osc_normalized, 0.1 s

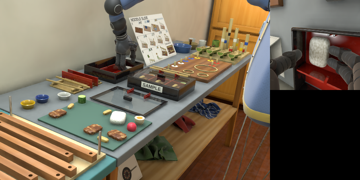R 775 -467 50, -10 -47 -88, 18 86 -48, 59, tips 0 -41 177, 15 40 178, -15 40 178. Camera 196 1080 520, 30 -89 -35, -93 -35 8

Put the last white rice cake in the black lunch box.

[-0.004, -0.006, 0.007, -0.031, 0.005, 0.001, 0.23, 0.000, 0.000, 0.000, 0.000, 0.000, 0.000, 0.000, 0.000, 0.000]
